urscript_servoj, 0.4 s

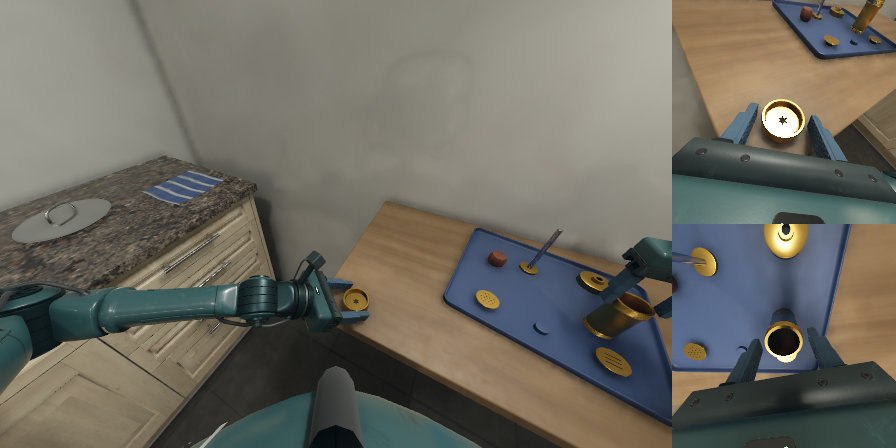R joints 74 96 -73 102 -88 91 -151, 336 -531 97, -1 -1 -100, -39 -92 1, 64. L joints 60 41 -91 120 -144 27 27, 391 -40 19, 31 -81 -50, -93 -36 0, 70. Torso joints 414. Base. Camera 115 0 453, 78 0 -63, 0 -100 0
servoj([1.2934, 1.6810, -1.2701, 1.7738, -1.5421, 1.5962, -2.6387]) # right
rq_move(107) # right
servoj([1.0408, 0.7225, -1.5813, 2.1027, -2.5052, 0.4648, 0.4734]) # left
rq_move(93) # left
set_torso([0.414])
set_base([0.000, 0.000, 0.0000])

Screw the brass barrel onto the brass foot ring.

servoj([1.2825, 1.6814, -1.2802, 1.7740, -1.5449, 1.5754, -2.6393]) # right
